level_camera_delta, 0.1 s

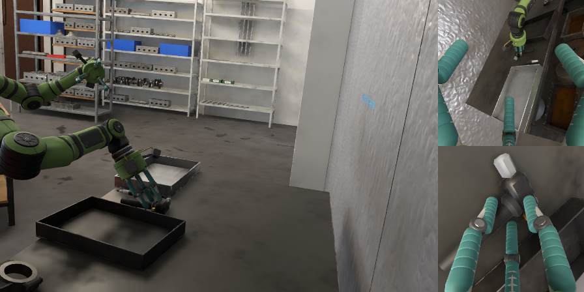R -156 449 1060, 57 81 -13, 79 -59 -19, 37. L -447 157 1470, 33 12 -94, -92 26 -29, 102. Camera 482, 2 25 97, 100 -9 0

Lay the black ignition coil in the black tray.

R500481500500500501463 L501500500
